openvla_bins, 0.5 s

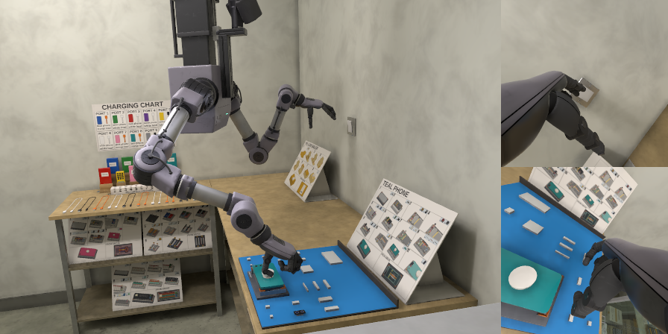R 96 320 1171, 5 97 22, 100 -5 2, 34, tips 15 12 114, 24 79 114, 5 43 74, -11 40 66, -27 38 59. L 344 -217 1892, 43 83 37, -90 35 26, 96, tips 15 12 123, 26 -105 124, 5 -106 125, -16 -106 122, -40 -102 103. Base. Camera 665, -5 -97 -22

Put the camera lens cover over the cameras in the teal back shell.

157 167 76 128 132 128 59 128 132 127 128 122 128 128 129 128 128 128 128 128 128 128 128 128 128 128 128 128 255 128 128 128 128 128 128 128 128 128 128 128 128 128 128 128 128 128 128
